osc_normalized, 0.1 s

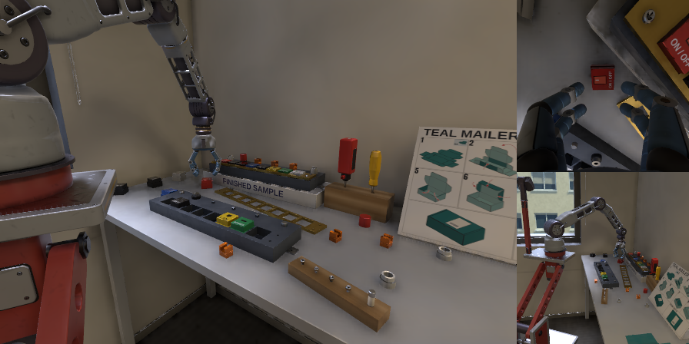R 758 -394 73, 0 1 -100, -27 -96 -1, 53, tips 19 -35 147, 18 34 146, -18 34 146, -18 -34 146. Camera -221 -188 324, 88 -39 -25, -41 -91 -1

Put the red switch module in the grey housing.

[-0.001, 0.000, -0.017, 0.000, 0.000, 0.000, 0.15, 0.000, 0.000, 0.000, 0.000, 0.000, 0.000, 0.000, 0.000, 0.000, 0.000, 0.000, 0.000]
